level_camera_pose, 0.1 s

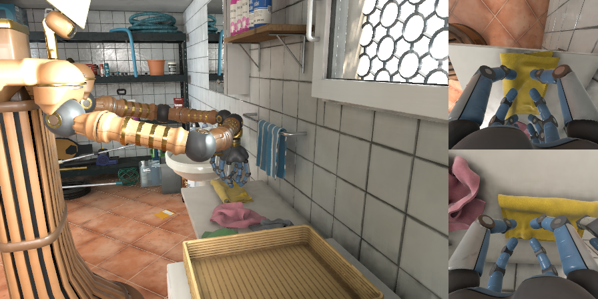R 41 527 1422, 0 100 0, 45 0 89, 48, tips 0 -33 179, 33 0 179, 0 35 179, -31 0 179. L -5 528 1564, -1 100 0, 45 0 89, 47, tips 0 33 178, 33 0 178, 0 -33 178, -33 0 178. Base. Camera 611, 0 25 97, 100 1 0
R510632605500600500545500589048t500500500i500500500m500500500r500500500 L499632641499600500545500589047t500500500i500500500m500500500r500500500 B500500500

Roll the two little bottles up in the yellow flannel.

R511635605500600500547500588041t500503500i497500500m500496500r502500500 L501635640499600500547500588040t500496500i496500500m500504500r504500500
